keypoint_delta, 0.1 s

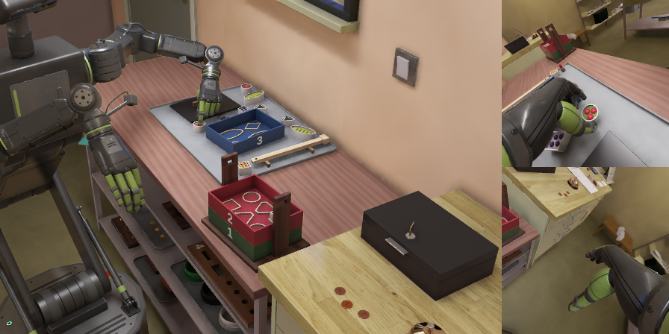R -277 834 1210, 0 100 0, 65 0 -76, 96, tips 15 -12 123, 21 106 124, 4 106 125, -13 107 122, -28 104 102. L -171 1057 1975, -25 95 -19, -16 15 98, 34, tips 15 -13 125, 15 -81 125, 6 -44 75, -10 -40 66, -21 -39 59. Base. Camera 1108, 0 54 84, 100 0 0

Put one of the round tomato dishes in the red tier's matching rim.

R500500500500500501500500501 L500516500501500499501500499t500500500i499500500m500500500r500499500l500500500 B500500500
